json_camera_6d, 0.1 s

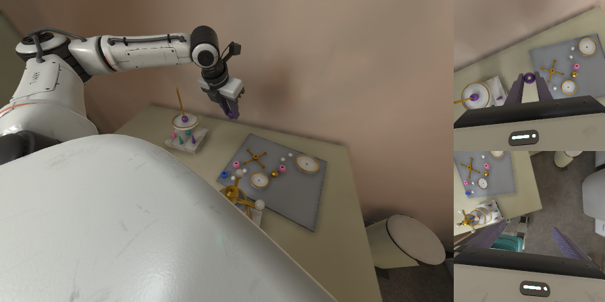R 308 77 51, 0 66 75, 71 53 -46, 128. L 19 -142 567, 26 33 91, 81 43 -39, 30. Base. Head 45 49. Camera 563, 0 -66 -75
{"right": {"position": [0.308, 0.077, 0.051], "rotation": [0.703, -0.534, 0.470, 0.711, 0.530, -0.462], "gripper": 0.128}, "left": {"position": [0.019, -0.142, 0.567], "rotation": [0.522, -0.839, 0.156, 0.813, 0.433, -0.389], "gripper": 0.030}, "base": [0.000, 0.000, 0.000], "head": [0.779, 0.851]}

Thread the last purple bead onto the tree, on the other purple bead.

{"right": {"position": [0.308, 0.077, 0.051], "rotation": [0.703, -0.535, 0.469, 0.711, 0.529, -0.463], "gripper": 0.128}, "left": {"position": [-0.025, -0.172, 0.564], "rotation": [0.503, -0.849, 0.161, 0.828, 0.420, -0.372], "gripper": 0.024}, "base": [0.000, 0.000, 0.000], "head": [0.779, 0.851]}
